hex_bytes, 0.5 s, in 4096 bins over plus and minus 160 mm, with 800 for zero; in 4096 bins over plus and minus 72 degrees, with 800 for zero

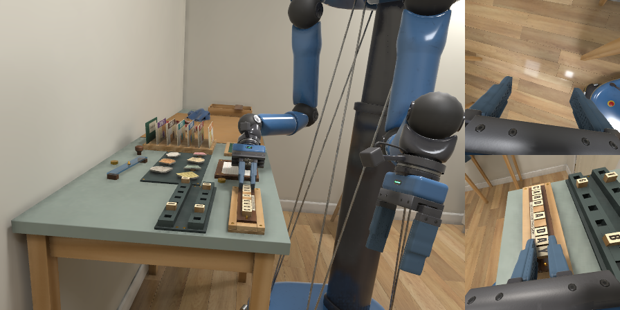R 61 302 879, -3 58 -81, -100 0 3, 21. L 268 262 474, -23 94 -23, -5 23 97, 94. Base. Camera 348, 2 25 97, 100 -7 0

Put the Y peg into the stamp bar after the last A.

8678037B58008008009E9800800800800800800000800800800
